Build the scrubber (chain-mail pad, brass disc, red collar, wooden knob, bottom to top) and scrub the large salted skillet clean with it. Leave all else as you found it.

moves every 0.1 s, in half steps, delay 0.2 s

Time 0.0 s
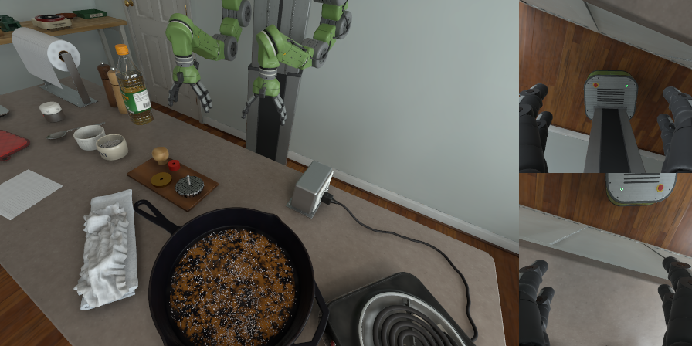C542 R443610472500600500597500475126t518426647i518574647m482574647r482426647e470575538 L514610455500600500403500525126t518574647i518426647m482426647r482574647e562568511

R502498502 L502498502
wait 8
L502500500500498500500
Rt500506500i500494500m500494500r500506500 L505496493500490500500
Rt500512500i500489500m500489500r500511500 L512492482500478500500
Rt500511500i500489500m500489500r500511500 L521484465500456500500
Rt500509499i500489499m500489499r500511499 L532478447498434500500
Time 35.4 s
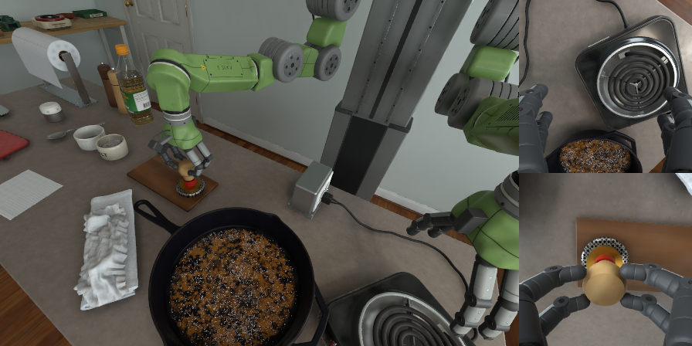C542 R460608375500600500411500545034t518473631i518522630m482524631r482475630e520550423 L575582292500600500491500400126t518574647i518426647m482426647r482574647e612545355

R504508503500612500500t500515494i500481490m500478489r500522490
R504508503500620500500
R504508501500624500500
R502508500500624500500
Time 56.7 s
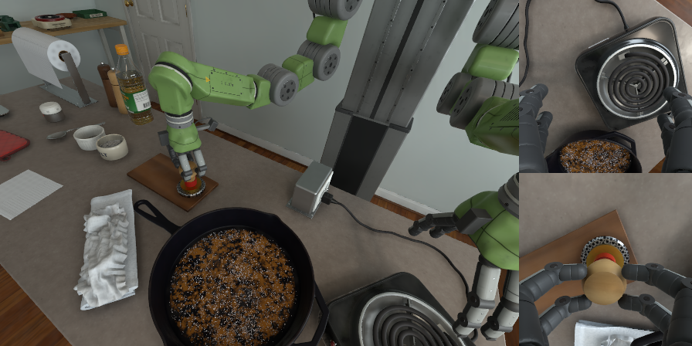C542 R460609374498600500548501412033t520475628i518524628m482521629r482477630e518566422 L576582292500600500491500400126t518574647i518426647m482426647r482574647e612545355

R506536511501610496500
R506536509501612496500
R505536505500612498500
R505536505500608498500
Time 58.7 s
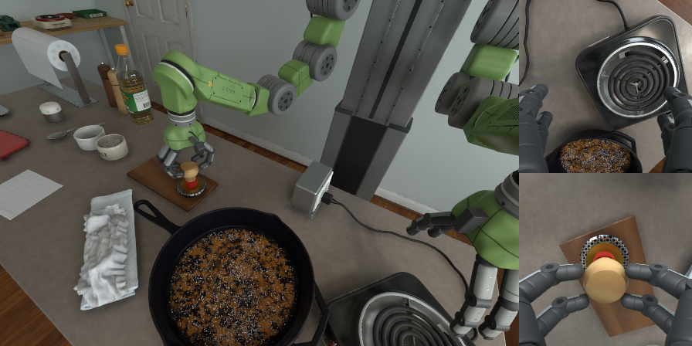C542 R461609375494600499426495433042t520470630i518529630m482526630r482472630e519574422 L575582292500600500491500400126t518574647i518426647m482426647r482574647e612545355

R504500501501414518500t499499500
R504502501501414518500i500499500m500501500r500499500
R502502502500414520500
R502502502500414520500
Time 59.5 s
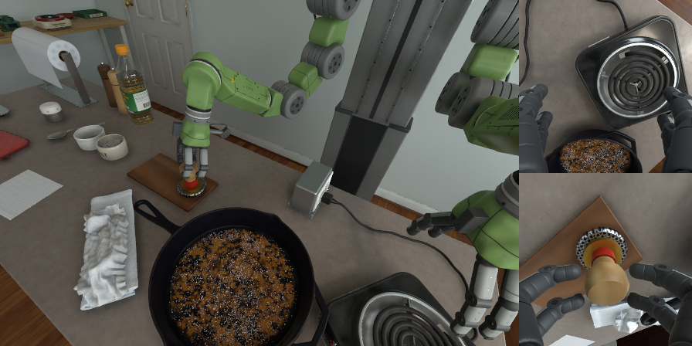C542 R461609374478595480545491411048t519468630i518532631m482532630r482468631e529581431 L575582292500600500491500400126t518574647i518426647m482426647r482574647e612545355

R502500502499434516500i500495500r500505500
R500500502500462510500t500506500i500495500m500495500r500505500
R502500500500486502500i500495500m500495500r500505500
R502500500500498500500i500495500m500495500r500505500
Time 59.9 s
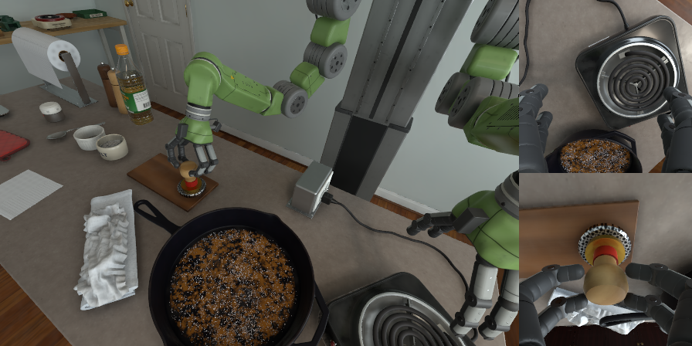C542 R461610374480593468584500446040t519472630i518528631m482527630r482473631e531582435 L575582292500600500491500400126t518574647i518426647m482426647r482574647e612545355

Rt500502500i500495500m500498500r500501500
R502500502t500501499i500495498m500495498r500505498
Rt500508495i500484492m500484492r500516492
Rt500515491i500474484m500475485r500526484
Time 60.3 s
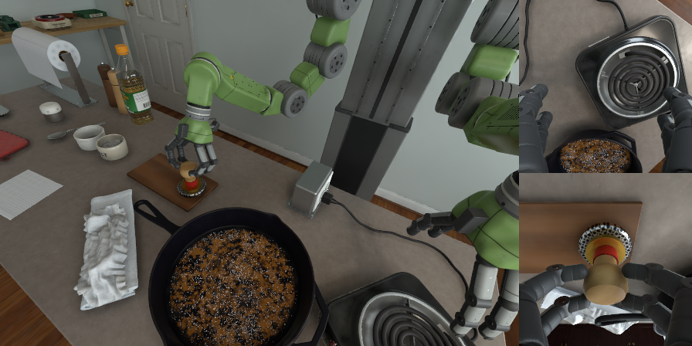C542 R461610374480593468586500448033t519475631i518524631m482524631r482475631e531582435 L575582292500600500491500400126t518574647i518426647m482426647r482574647e612545355

Rt500518490i500471481m500472483r500529482
Ri500471482
R502500502r500528483
hold
hold
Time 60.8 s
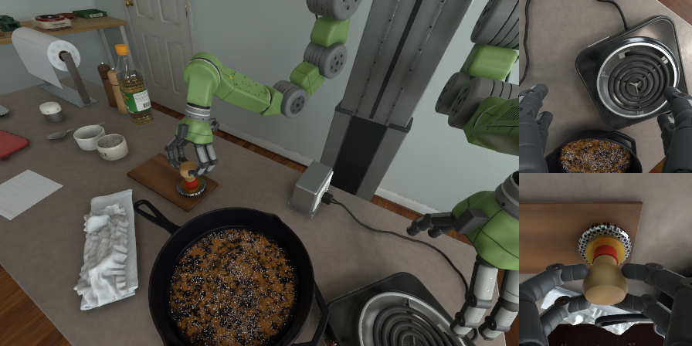C542 R461610374480593468586500448033t519476630i518524631m482523630r482476630e531582435 L575582292500600500491500400126t518574647i518426647m482426647r482574647e612545355

R502490502
R502474502
R500448502
R502426500
R507408493
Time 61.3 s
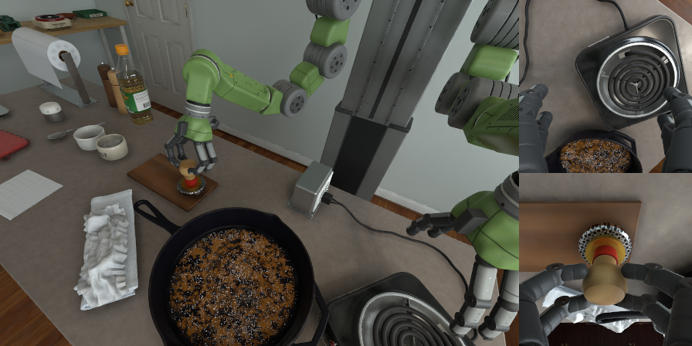C542 R461607374481593468585500448032t519475630i518524631m482523630r482476630e531582435 L575582292500600500491500400126t518574647i518426647m482426647r482574647e612545355

R514406480
R527426452
R541456424
R550480406
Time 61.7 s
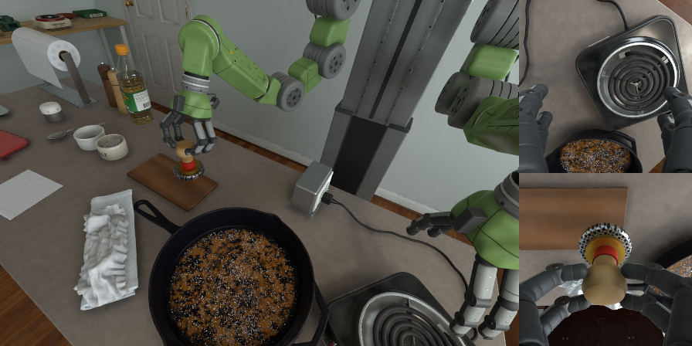C542 R462590371480593468585500448032t519475630i518524631m482523630r482476630e527575431 L575582292500600500491500400126t518574647i518426647m482426647r482574647e612545355

R556492397
R559494393
R561496393
R560496395
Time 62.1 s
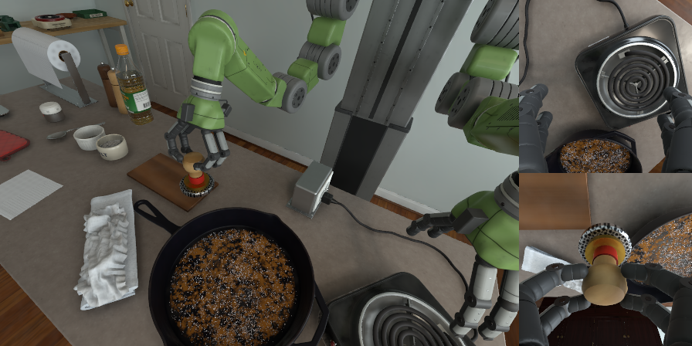C542 R473586350481593469585500448032t519475630i518524631m482523630r482476630e526571421 L575582292500600500491500400126t518574647i518426647m482426647r482574647e612545355

R558496395
R558494395
R556496397
R550502408
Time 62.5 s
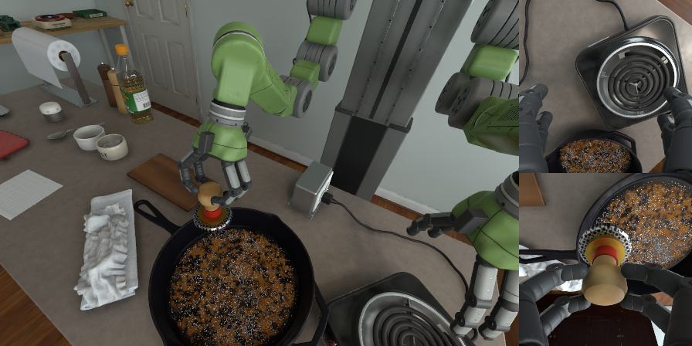C542 R485586327481593469585500448032t519475630i518524631m482523630r482476630e529568407 L575582292500600500491500400126t518574647i518426647m482426647r482574647e612545355

R540514426
R529534453i501471481m501473484
R517554475
R505566493
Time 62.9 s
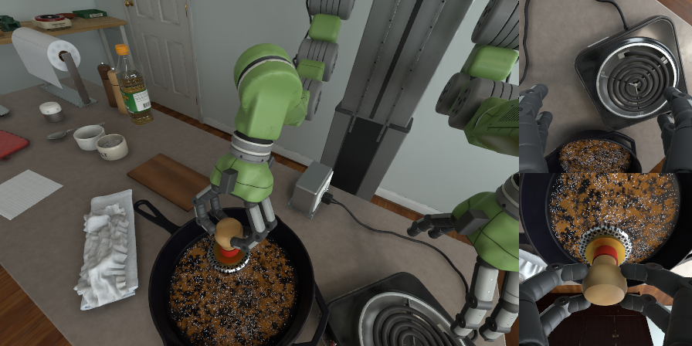C542 R494589309480593469585501448032t519475630i518524631m482523630r482476630e532562395 L575582292500600500491500400126t518574647i518426647m482426647r482574647e612545355

R500568502
R499558504
R499540504
R499526504
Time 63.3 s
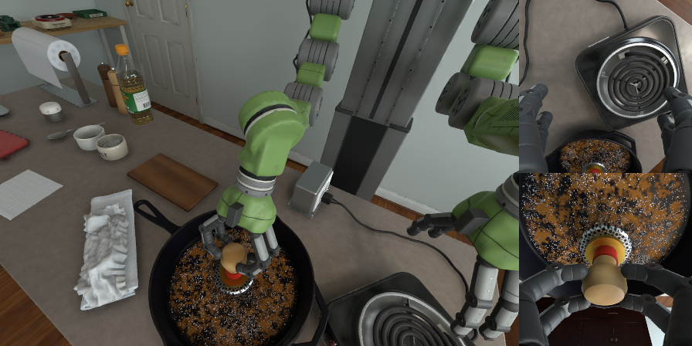C542 R496603306481593469585500448032t519475630i518524631m482523630r482476630e533567395 L575582292500600500491500400126t518574647i518426647m482426647r482574647e612545355

R501522504
hold
R501516506
hold
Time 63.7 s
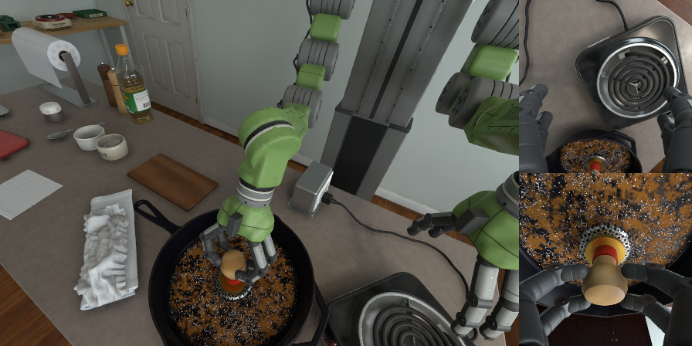C542 R496607306480592467585500448032t519475630i518524631m482523630r482476630e534569396 L576582292500600500491500400126t518574647i518426647m482426647r482574647e612545355

R499516504
hold
hold
hold
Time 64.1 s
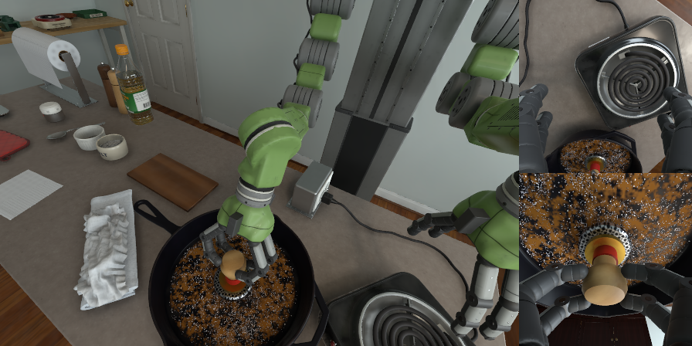C542 R495607306480592468585500448033t519475630i518524631m482523630r482476630e534569396 L576582292500600500491500400126t518574647i518426647m482426647r482574647e612545355

R520518504
R531520496
R514522466
R482522442
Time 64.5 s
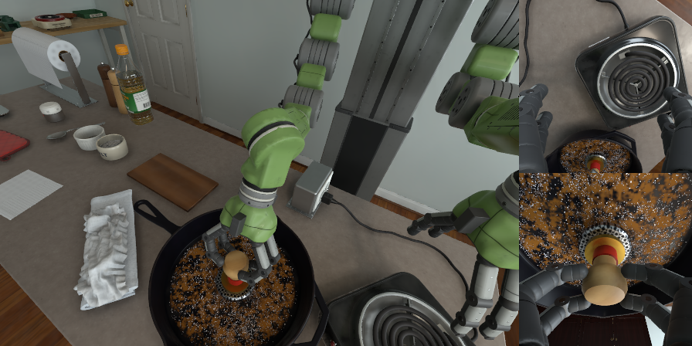C542 R498607305480592467585500448033t519475630i518524631m482523630r482476630e534569396 L576582292500600500491500400126t518574647i518426647m482426647r482574647e612545355

R447522459
R423522500
R429522552t499518491i501471481m501473484r501529482
R457522590
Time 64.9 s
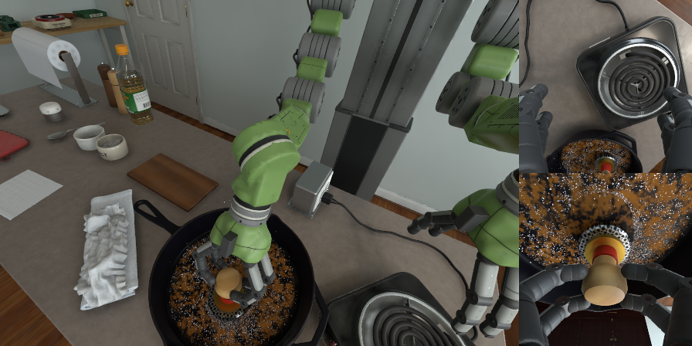C542 R492607297480593468585500448033t519475630i518524630m482523630r482476630e532562388 L576582293500600500491500400126t518574647i518426647m482426647r482574647e612545355

R503522604t499519491i500470482m500471483r500530482
R543522598
R578522563
R598522522
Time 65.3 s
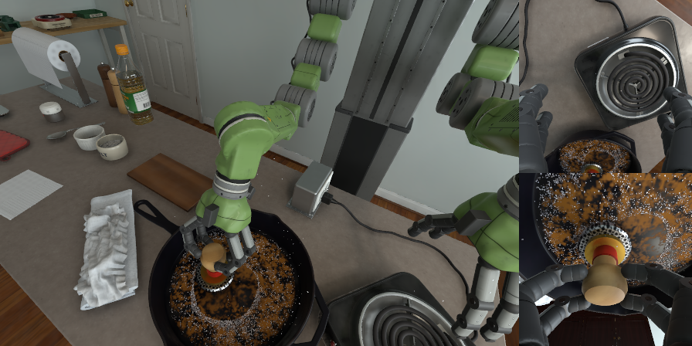C542 R486607310480592467586500448033t519475630i518524630m482523630r482476630e530570398 L576582292500600501491501400126t518574647i518426647m482426647r482574647e612545355

R595522473
R575522437
R543522410
R508522402
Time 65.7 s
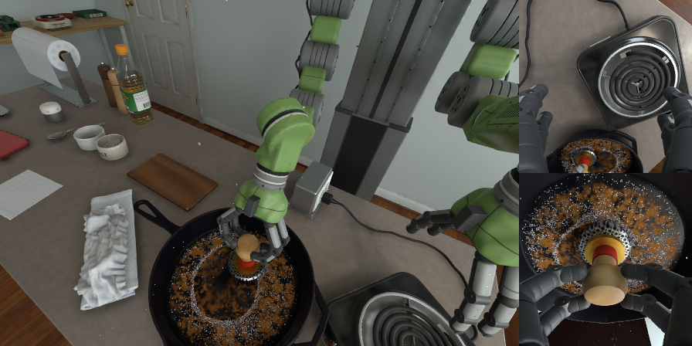C542 R504607313480592467585500448033t519475630i518523630m482523630r482476631e538575404 L575581293500600500491500400126t518574647i518426647m482426647r482574647e612545355

R471522407
R441522424
R415522454
R399522485
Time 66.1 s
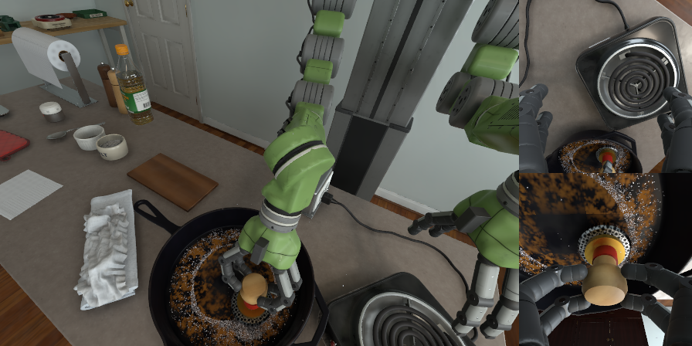C542 R503607293480593468585500448033t519475630i518524630m482523630r482476630e537563388 L576582292500600500491500400126t518574647i518426647m482426647r482574647e612545355

R393522519
R399522550
R420522581
R444522601
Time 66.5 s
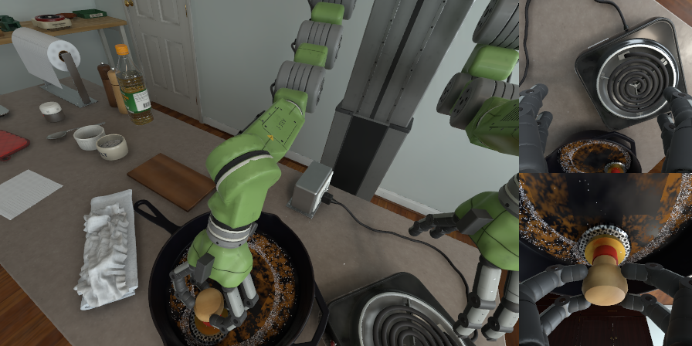C542 R484607289480592467586500448033t518475630i518524631m482523630r482476631e527550381 L576582292500600500491500400126t518574647i518426647m482426647r482574647e612545355

R477522614
R505522617
R535522608
R558522594
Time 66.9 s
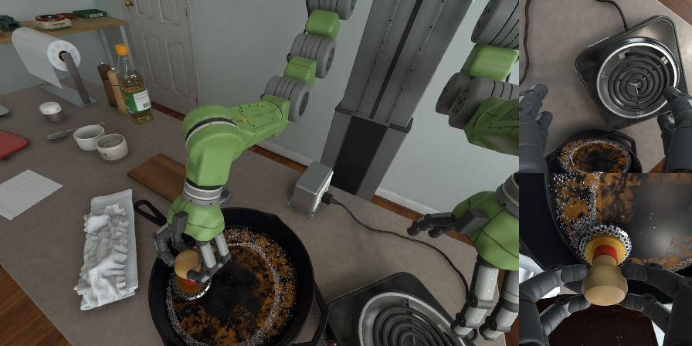C542 R475607308480592467586500448033t518475630i518524631m482523630r482476631e523563394 L575582292500600500491500400126t518574647i518426647m482426647r482574647e612545355

R580522574
R596522553
R607522526
R610522500
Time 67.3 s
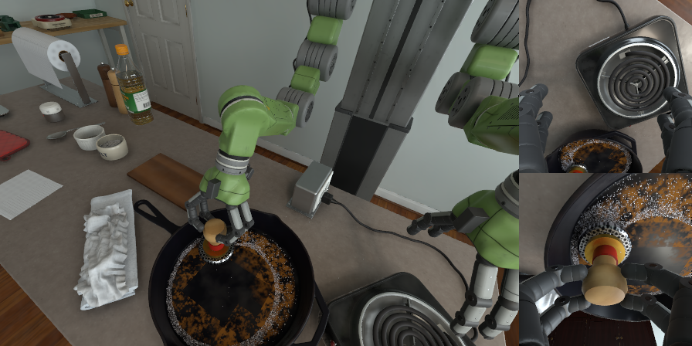C542 R487607325479592467585500448033t518475630i518524631m482523630r482476631e532576409 L575582293500600500491500400126t518574647i518426647m482426647r482574647e612545355

R603522471
R595522447
R575522427
R553522410
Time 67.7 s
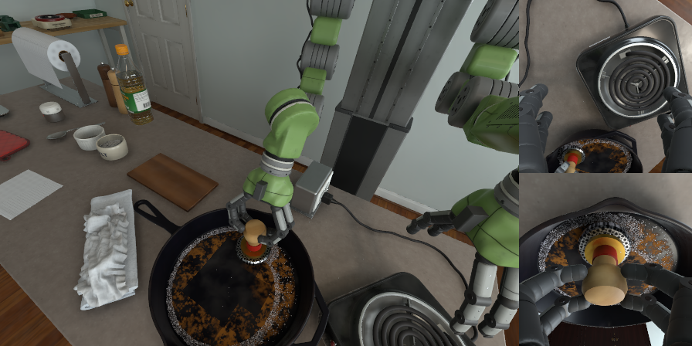C542 R508607323479592467585500448033t518475630i518523630m482523630r482476631e541580412 L575581293500600500491500400126t518574647i518426647m482426647r482574647e612545355

R525522401
R501522398
R469522405
R444522416
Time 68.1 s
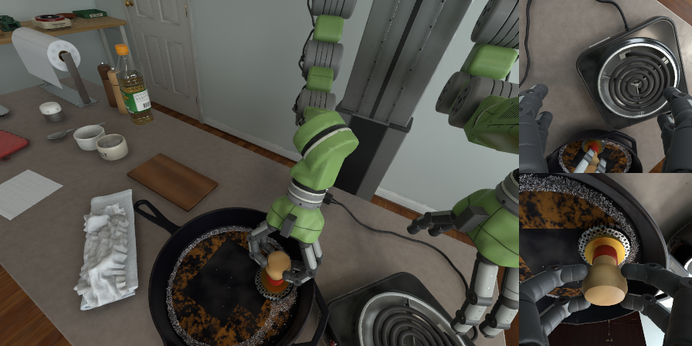C542 R516607303480592468585500448033t518475630i518523631m482523630r482476631e543572398 L576582293500600500491500400126t518574647i518426647m482426647r482574647e612545355

R420522438
R404522460
R394522488
R391522516
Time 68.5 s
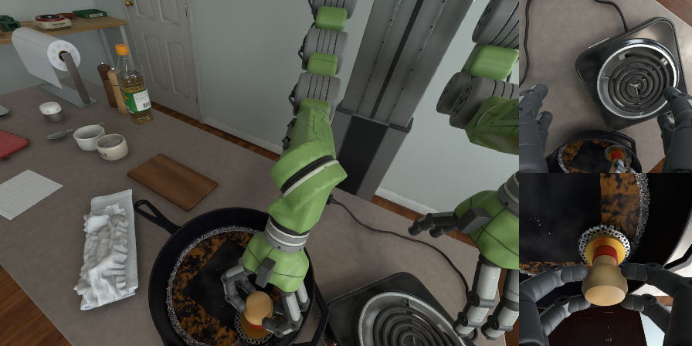C542 R504607286480593468585500448033t518475630i518524631m482523630r482476631e537556382 L576582292500600500491500400126t518574647i518426647m482426647r482574647e612545355

R396522546
R406522568
R426522590
R448522606
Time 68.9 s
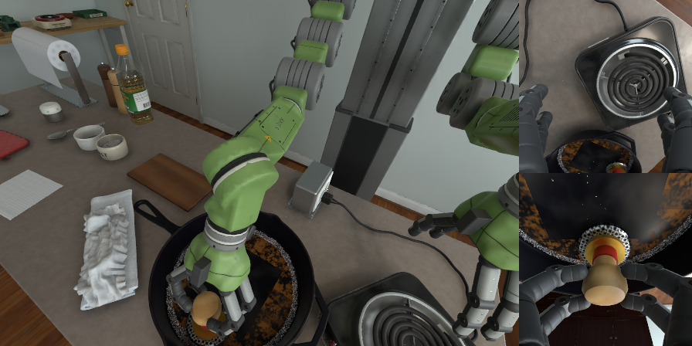C542 R483607288480592467586500448033t518475630i518524631m482523630r482476631e526548380 L576582292500600500491500400126t518574647i518426647m482426647r482574647e612545355

R477522614
R503522615
R535522608
R557522596
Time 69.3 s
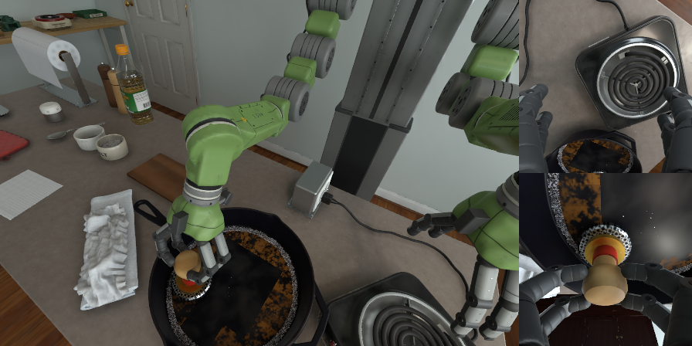C542 R475607308480592466586500448033t518475630i518524631m482523630r482476631e523563394 L575582292500600500491500400126t518574647i518426647m482426647r482574647e612545355

R579522576
R596522555
R607522526
R610522500
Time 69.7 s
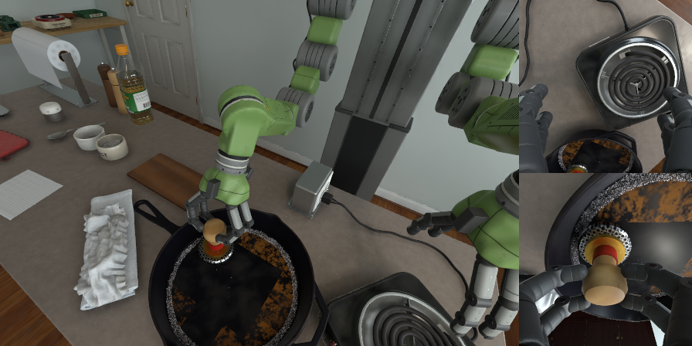C542 R487607325479592466585500448033t518475630i518524631m482523630r482476631e532576409 L575582293500600500491500400126t518574647i518426647m482426647r482574647e612545355

R605522471
R595522451
R569522446
R545522454
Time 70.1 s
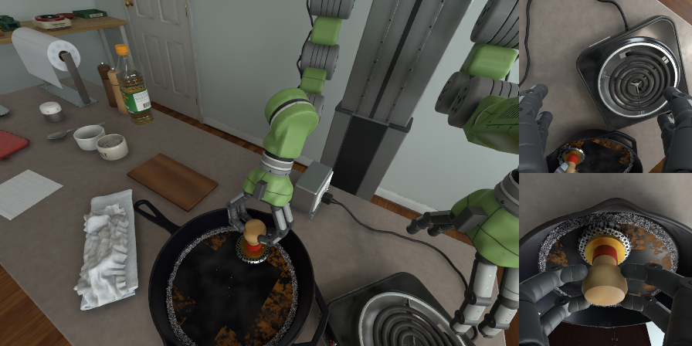C542 R508607323479592467585500448033t518475630i518523631m482523630r482476631e541580412 L575581293500600500491500400126t518574647i518426647m482426647r482574647e612545355

R523522474
hold
hold
hold
